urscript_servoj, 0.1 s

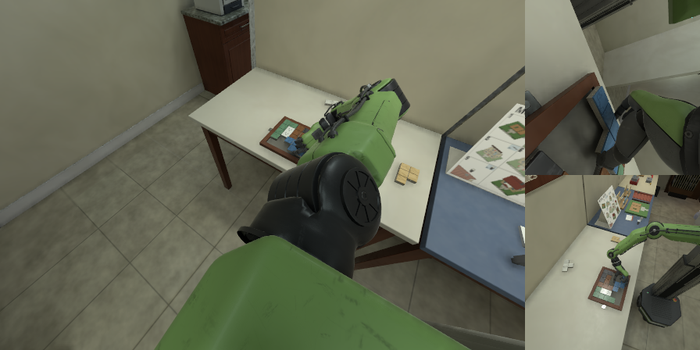R joints -57 79 50 76 -9, 221 -603 40, 62 -3 -79, 7 100 2, 47, tips 16 4 125, 15 88 125, 6 45 63, -10 43 56. Torso joints 768. Base. Head -59 58. Camera 85 -60 649, 27 -46 -85, -86 -51 0
servoj([-1.0002, 1.3761, 0.8804, 1.3200, -0.1644])
rq_move(129)
set_thumb([0.016, 0.004, 0.125])
set_index([0.015, 0.088, 0.125])
set_middle([0.006, 0.045, 0.063])
set_ring([-0.010, 0.043, 0.056])
set_torso([0.768])
set_base([0.000, 0.000, 0.0000])
set_head([-1.0382, 1.0084])

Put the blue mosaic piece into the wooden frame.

servoj([-1.0044, 1.3696, 0.8979, 1.2838, -0.1901])
rq_move(169)
set_thumb([0.016, 0.035, 0.122])
set_index([0.018, 0.058, 0.121])
set_middle([0.006, 0.044, 0.064])
set_base([0.000, 0.000, 0.0002])
